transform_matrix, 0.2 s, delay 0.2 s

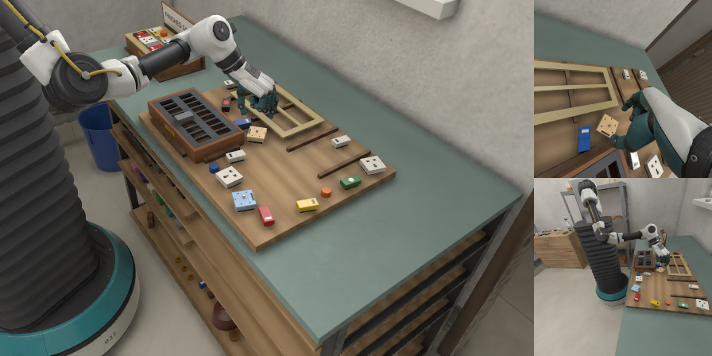R 413 -558 105, 0 0 -100, 42 -91 0, 33, tips 15 14 124, 15 80 126, 6 43 74, -10 40 66, -21 39 59. Base. Camera -371 -1087 743, 63 39 -67, 56 -83 4
matrix: 0.907 0.420 -0.002 0.413 0.420 -0.907 0.004 -0.558 0.000 -0.004 -1.000 0.105; gripper: 0.033; thumb: 0.015 0.014 0.124; index: 0.015 0.080 0.126; middle: 0.006 0.043 0.074; ring: -0.010 0.040 0.066; little: -0.021 0.039 0.059
base: 0.000 0.000 0.000

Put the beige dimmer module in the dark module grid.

matrix: 0.909 0.417 0.004 0.414 0.417 -0.909 -0.001 -0.560 0.003 0.003 -1.000 0.092; index: 0.016 0.081 0.126; ring: -0.010 0.040 0.065
